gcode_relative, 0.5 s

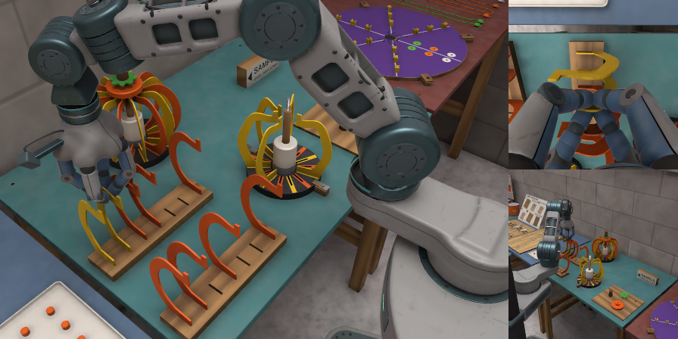R 660 73 161, 0 0 -100, 41 -91 0, 6, tips 0 -12 157, 11 0 157, 0 13 157, -13 0 157. Base. Camera 249 542 748, 22 -70 -69, -95 -30 1

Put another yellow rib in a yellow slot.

G91 G1 X-8.9 Y3.2 Z67.6 A0.0 B0.0 C0.0 S0.0
M100 (thumb) 0.0 1.7 -0.7
M100 (index) -2.6 0.0 -1.8
M100 (middle) 0.0 -2.2 -1.7
M100 (ring) 2.2 0.0 -1.7
